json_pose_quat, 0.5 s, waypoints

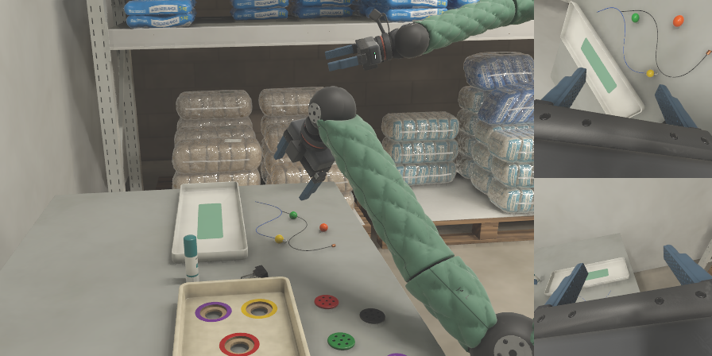R 498 -670 1182, 92 -31 -23, -29 -95 12, 110. L 700 -368 987, 18 -60 -78, -29 72 -63, 100. Camera 1042 716 1370, -24 -91 -33, -97 26 -2
{"right": {"position": [0.498, -0.670, 1.182], "rotation": [0.137, 0.780, -0.078, 0.606], "gripper": 0.110}, "left": {"position": [0.700, -0.368, 0.987], "rotation": [0.038, -0.170, 0.927, -0.331], "gripper": 0.100}}

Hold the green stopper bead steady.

{"right": {"position": [0.497, -0.670, 1.183]}, "left": {"position": [0.688, -0.426, 0.943], "rotation": [-0.086, -0.311, 0.905, -0.278], "gripper": 0.042}}
